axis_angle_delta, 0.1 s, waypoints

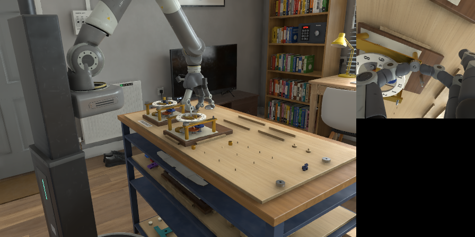R 520 -94 108, 0 0 -100, 99 15 0, 18, tips 0 -23 159, 30 97 175, 0 18 160, -30 105 172. Base. Camera -376 -1000 461, 63 72 -30, 74 -67 -5

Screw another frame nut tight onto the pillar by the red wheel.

position: 0.0 -0.2 0.0; rotation: 0.00 0.01 -1.00 14.3; gripper: 0.3; thumb: 0.0 1.7 -1.1; index: 0.0 -0.2 0.1; middle: 0.0 -2.6 -1.7; ring: 0.0 0.4 -0.3
base: 0.0 0.0 0.0
